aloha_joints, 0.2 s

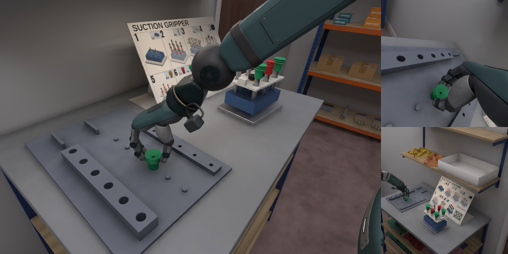R joints -29 21 111 10 0, 540 287 45, 0 0 -100, 87 49 1, 30, tips 15 22 124, 24 67 126, 6 67 126. Torso joints 480. Base. Camera 224 507 365, 57 -62 -54, -71 -70 5
[-0.512, 0.373, 1.943, 0.175, 0.002, 0.32, 0.015, 0.022, 0.124, 0.024, 0.067, 0.126, 0.006, 0.067, 0.126, 0.480, 0.000, 0.000, 0.000]

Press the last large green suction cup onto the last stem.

[-0.513, 0.372, 1.944, 0.175, 0.003, 0.15, 0.016, 0.036, 0.121, 0.023, 0.061, 0.124, 0.006, 0.061, 0.123, 0.480, 0.000, 0.000, 0.000]
